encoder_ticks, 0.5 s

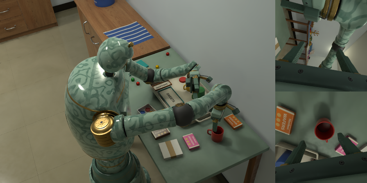R joints 108 -3 -119 56 -89 85 52, 581 -1 910, 0 1 -100, -42 -91 0, 84. L joints 37 27 -19 103 137 -80 -126, 480 65 1046, 0 -100 0, 0 0 100, 84. Torso joints 286. Base. Camera 326 -1048 2110, -9 73 -67, 99 3 -10
3280,2019,692,2680,1034,3013,2637,84,2471,2350,1836,3221,3604,1134,616,84,286,0,0,2048

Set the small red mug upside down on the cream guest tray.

3280,2018,691,2680,1034,3013,2637,84,2471,2350,1837,3221,3603,1135,616,84,286,2,-8,2035
